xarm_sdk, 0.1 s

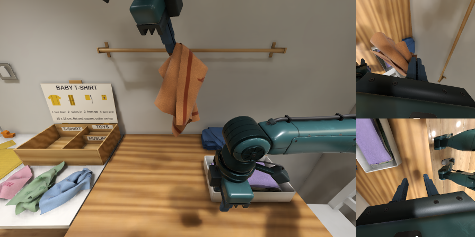R 339 -113 971, 14 -1 -99, -99 1 -14, 40. L 504 19 1318, 63 -23 -74, 70 -26 67, 2. Base. Head 0 28. Camera 120 1 1318, 88 0 -47, 0 -100 0
right.set_servo_cartesian([338.9, -113.3, 971.5, -172.2, -0.3, -90.4])
right.set_gripper_position(313)
left.set_servo_cartesian([503.9, 19.1, 1318.4, 138.0, 0.0, 69.5])
left.set_gripper_position(18)
base.move(0.0, 0.0, 0.0)
head.move(0.1, 28.0)

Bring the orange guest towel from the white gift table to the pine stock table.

right.set_servo_cartesian([339.4, -113.9, 971.0, -172.1, -0.2, -90.5])
left.set_servo_cartesian([504.7, 18.3, 1318.1, 138.0, -0.1, 69.6])
left.set_gripper_position(21)
base.move(18.0, -32.0, -0.2)
